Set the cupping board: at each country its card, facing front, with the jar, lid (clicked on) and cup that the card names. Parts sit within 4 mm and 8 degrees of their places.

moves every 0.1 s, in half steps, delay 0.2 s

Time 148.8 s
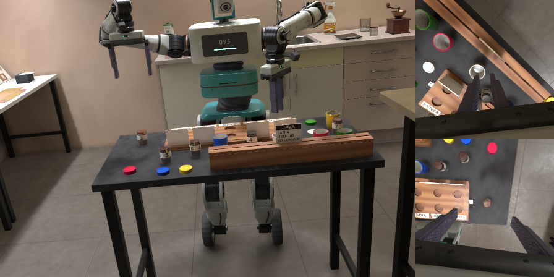C521 R417585655500600500400500509128e385550714 L554619599500600500451501413024e598545659

L518508457499438501500e477510489
L521512454500440500500e470514487
L518518460499458499500
L513524470499478499500
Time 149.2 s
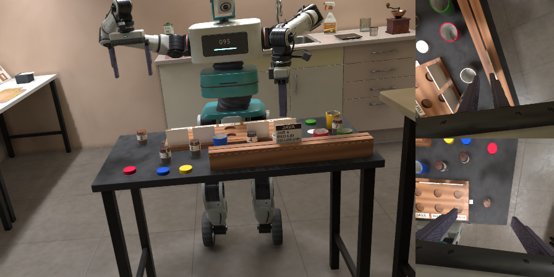C521 R417585655500600500400500509128e385550714 L558621590500600501494501400024e593548657

L507516483
hold
hold
hold
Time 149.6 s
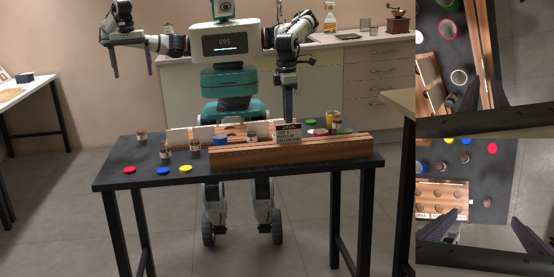C521 R417585655500600500400500509128e385550714 L559624587500600500500500400024e590551655

L501520499
L503540500
L503546500
L500536500
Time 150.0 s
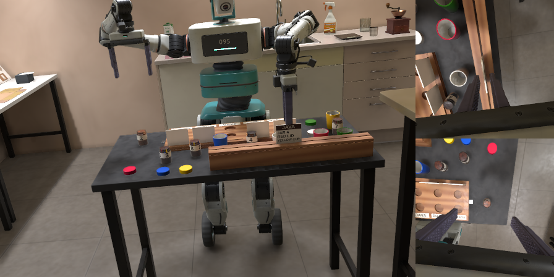C521 R417585655500600500400500509128e384550714 L560628587500600500499500400024e591553655

L499522499
hold
L500500500
L500500500500498500476
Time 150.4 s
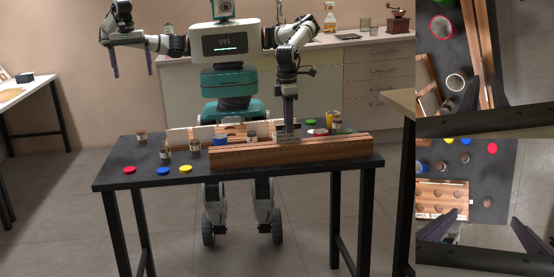C521 R417585655500600500400500509128e384550714 L560633587500600500499500400024e591555654

hold
L500500500500500500500
hold
hold
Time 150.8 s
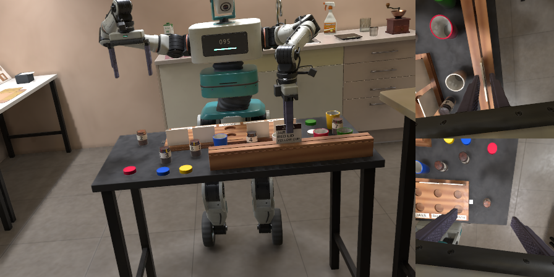C521 R417585655500600500400500509128e384550714 L560633587500600500500500400007e591555654

hold
hold
hold
L500480500
L497458503500502500500
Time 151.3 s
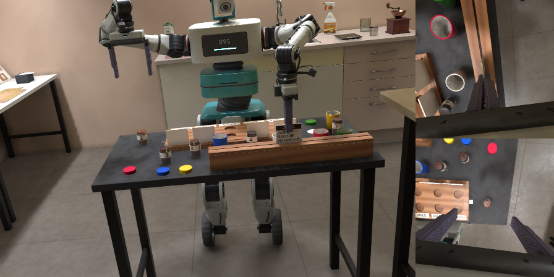C521 R417585655500600500400500509128e384550714 L560633587500600500500500400003e591555654

L488432513500512500500e499460511
L477420526500526500500e501448516
L465436536500544500500
L459464542500558500500
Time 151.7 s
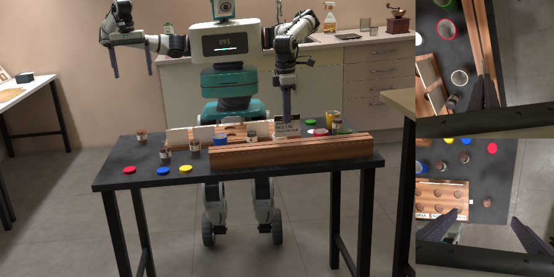C521 R417585655500600500400500509128e385550714 L557620589500600499490499400003e591548656

L459482542503564500500
L461488540503566500500
L461492540501566501500
L461492540500566500500e503488506
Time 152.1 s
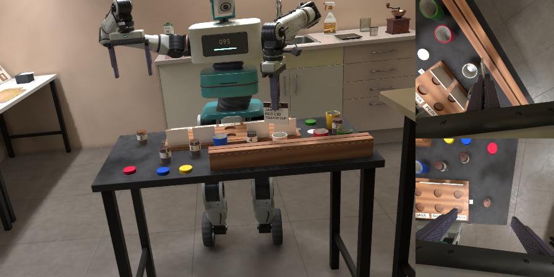C521 R417585655500600500400500509128e385550714 L548615598500600500446500416003e593544658

L461494540500566500500e498488504
L461496540500566500500e499494501
L461498540501566501500e497498500
L461500540501566501500e496500498
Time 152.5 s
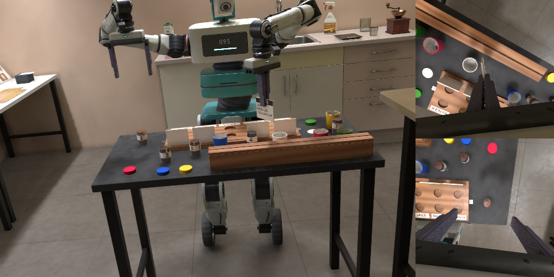C521 R417585655500600500400500509128e385550714 L540613607500600499412500452003e594542659

L461500540500566500500e493500498
L461502540500566500500e492500497
L461504540503566500500e489504497
L461508540503566500500e488506495
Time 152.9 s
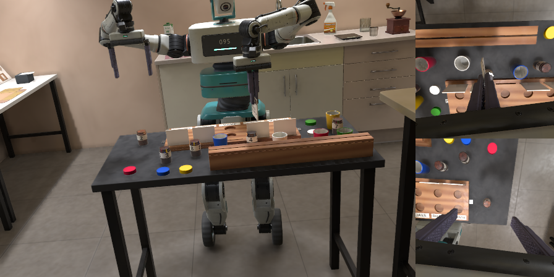C521 R417585655500600500400500509128e385550714 L530613617500600500400500507003e593541659

L461510540500566500500
L462512539500566500500
L462516539500566500500
L464522538501564501500e483510493
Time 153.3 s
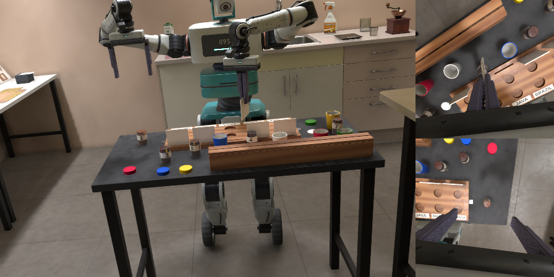C521 R417585655500600500400500509128e385550714 L522616626500600500416500555003e590543658

L467526535501564501500
L470532532500566500500
L473538530500566500500
L474546525500566500500
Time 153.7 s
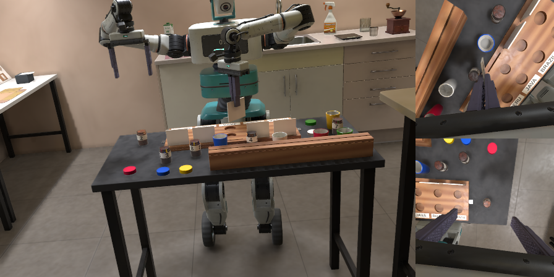C521 R417585655500600500400500509128e385550714 L514622633500600500453500588003e586547656

L479560521499564501500e485530489
L483568517499558501500e488532489
L491560511501538501500e489530491
L496546504501516501500
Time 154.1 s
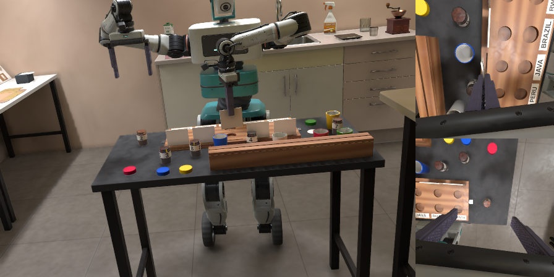C521 R417585655500600500400500509128e385550714 L511634637500600500492500600003e583554653

L500528500500504500500
L500514500
hold
hold
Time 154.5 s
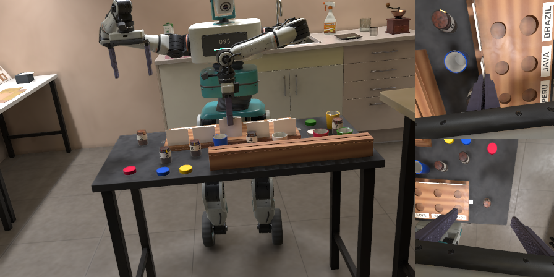C521 R417585655500600500400500509128e384550714 L510641637500600500500500600003e582557652

L500500500
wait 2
L500506500
L500512500
L500514500
L500510500
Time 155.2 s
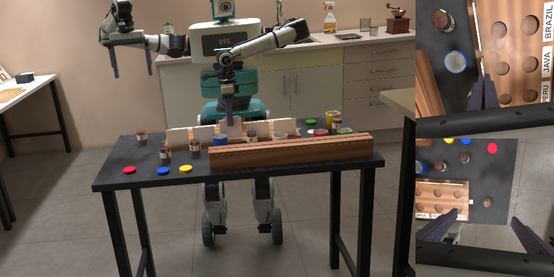C521 R417585655500600500400500509128e384550714 L510642637500600500500500600003e581558652

L500506497
L500502494
L500502497
L500504500
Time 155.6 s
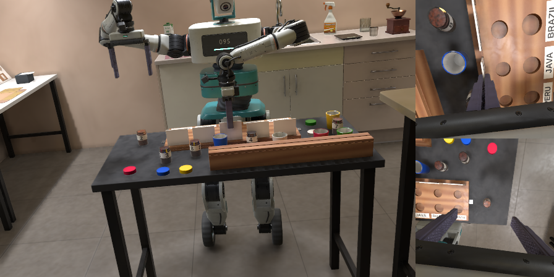C521 R417585655500600500400500509128e384550714 L510644637500600501500499600003e581559652

L500512500
L501516501
L500510503
hold
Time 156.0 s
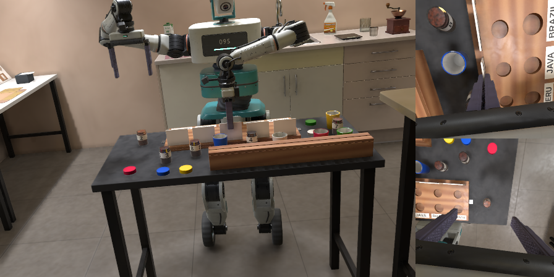C521 R417585655500600500400500509128e384550714 L510646637500600500500500600003e581560652

L500500500500502500500
L500500500
hold
L500500500500500500510
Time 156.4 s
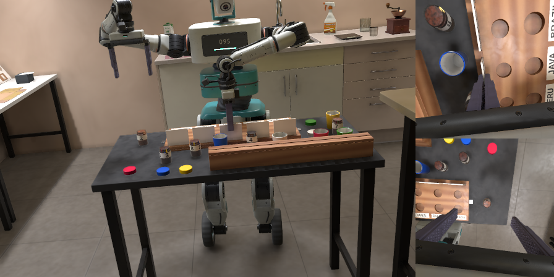C521 R417585655500600500400500509128e384550714 L510646637500600500501500600003e581560652

hold
hold
hold
hold
hold
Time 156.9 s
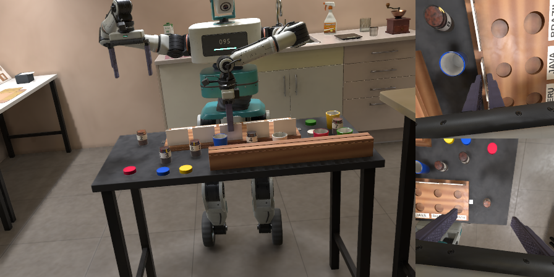C521 R417585655500600500400500509128e384550714 L510646637500600500501500600013e581560652

L500486500
L500468500500502500500
L507448496500516503500
L515438490500532503540
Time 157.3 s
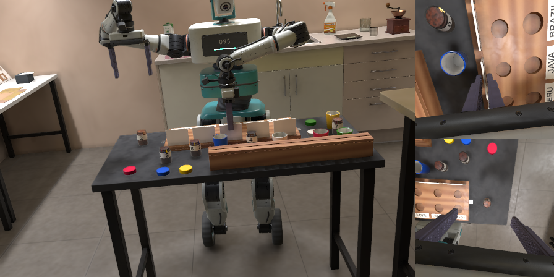C521 R417585655500600500400500509128e384550714 L510643637500600500501500600013e582559652

L528452483501544504540e535478509
L538472477501552504540
L545488473503556506540
L547496471504558504526
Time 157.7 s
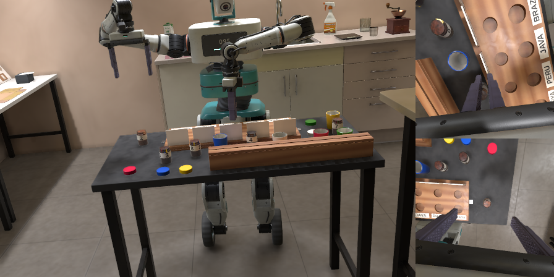C521 R417585655500600500400500509128e384550714 L516633634497600501532500595036e589555654

L548502473503558503500
L545508473503558503500
L538524479504556504500
L526540487504552504500e510526499
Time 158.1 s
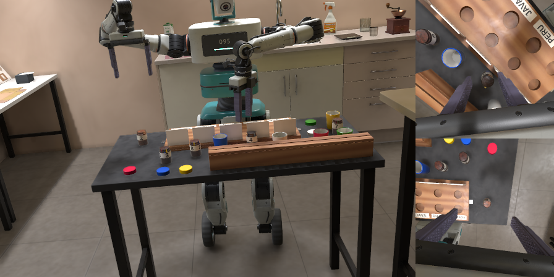C521 R417585655500600500400500509128e384550714 L527634628495600506572500569062e598560655

L515544492501536501500e500522497
L503536497500520500500e499514499
L500520500500508500500
hold
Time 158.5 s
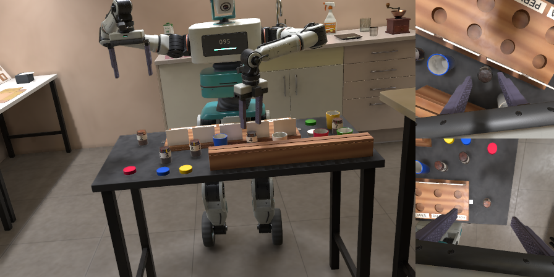C521 R417585655500600500400500509128e385550714 L530642626495599509586500551062e599565655

hold
hold
R500500500500484500500 L500500500
R500500500500470500500
R500500500500464500500
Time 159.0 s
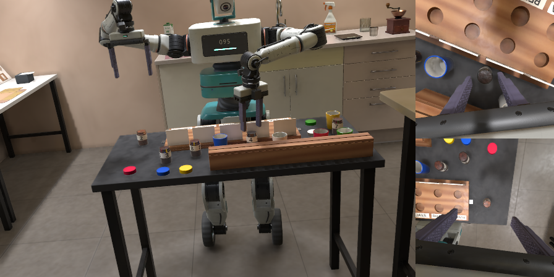C521 R417585655500600500400500504128e385550714 L530642626495599509587500550062e599565655

R500500500500466500500
R500500500500478500500
hold
hold
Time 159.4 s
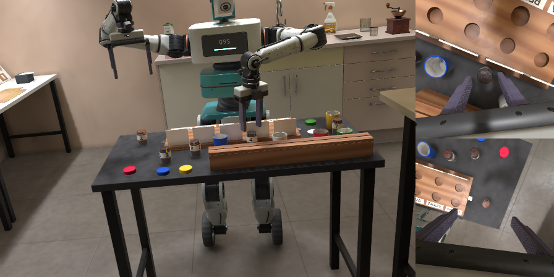C521 R417585655500600500402500481128e384551714 L530642626495599509587500550062e599565655

L499512501
L499526501
L500542503
L501552501
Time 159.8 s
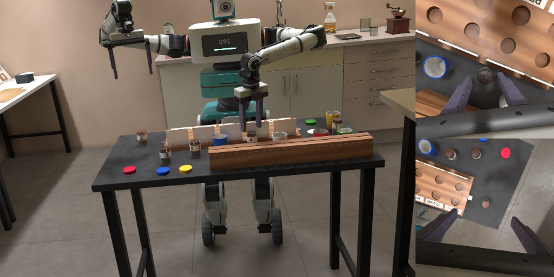C521 R417585655500600500402500481128e384551714 L530646626495599509587500550062e599566654

L500546500
L500530500
L500514500
hold
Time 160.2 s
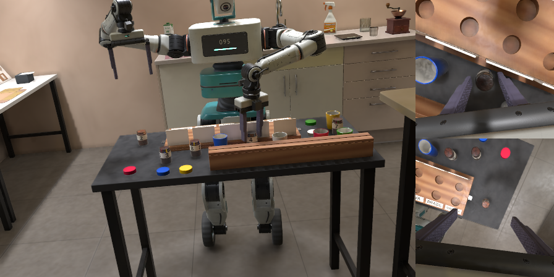C521 R417585654500600500402500481128e384551714 L530654627495599509587500550062e598571654

hold
L500500500500500500470
hold
hold
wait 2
